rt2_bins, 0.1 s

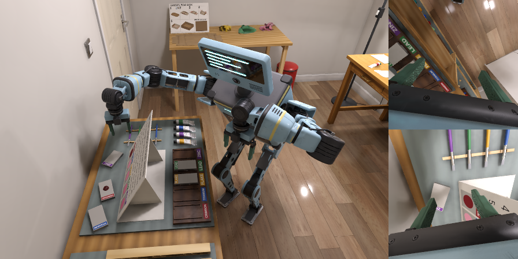R 612 -411 148, -1 0 -100, -79 62 1, 72. L 407 144 214, 0 0 -100, 0 100 0, 110. Base. Camera 1126 538 972, -58 -52 -63, -66 75 -1

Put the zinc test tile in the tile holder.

0 142 128 114 127 128 102 89 128 128 128 128 128 128 0 128 128 128
